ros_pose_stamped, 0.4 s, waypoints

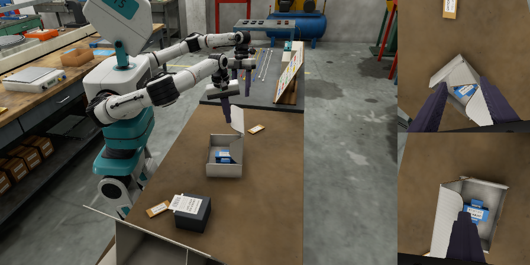R 508 -60 1077, 16 4 -99, -98 -7 -17, 0. L 560 175 1087, 0 -26 -97, 86 -49 13, 58. Base. Camera 544 -1125 1700, -13 83 -54, 99 12 -5
right_pose: {position: {x: 0.5082, y: -0.0605, z: 1.0773}, orientation: {x: -0.729, y: 0.680, z: -0.048, w: 0.070}}
right_gripper: {position: 0.0000}
left_pose: {position: {x: 0.5597, y: 0.1746, z: 1.0872}, orientation: {x: 0.861, y: 0.492, z: -0.063, w: 0.112}}
left_gripper: {position: 0.0577}
base: {forward: 0.0000, left: 0.0000, turn_left: 0.000}

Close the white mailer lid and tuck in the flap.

right_pose: {position: {x: 0.5313, y: -0.1132, z: 1.0734}, orientation: {x: -0.807, y: 0.583, z: 0.014, w: 0.092}}
right_gripper: {position: 0.0400}
left_pose: {position: {x: 0.5600, y: 0.1699, z: 1.0658}, orientation: {x: 0.860, y: 0.494, z: -0.062, w: 0.111}}
base: {forward: 0.0000, left: -0.0001, turn_left: 0.000}
